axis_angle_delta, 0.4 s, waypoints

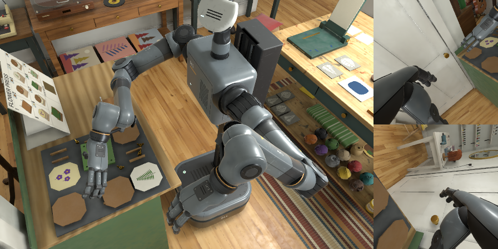R 621 184 209, 67 -3 -74, 1 100 -3, 96, tips 17 -37 106, 32 130 106, 6 131 107, -20 131 104. L 371 480 367, 0 0 -100, -100 0 0, 96, tips 17 13 122, 29 -106 123, 6 -107 125, -18 -107 121. Base. Camera 495 722 1046, -25 -57 -78, -92 40 0

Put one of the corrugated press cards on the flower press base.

right position: -3.0 -0.6 -7.6; rotation: -0.09 0.99 0.09 27.7; thumb: 0.0 0.0 0.0; index: 0.0 0.0 0.1; middle: 0.0 0.0 0.0; ring: 0.0 0.0 -0.1
left position: 0.0 -0.1 0.0
base: 0.0 0.0 0.0
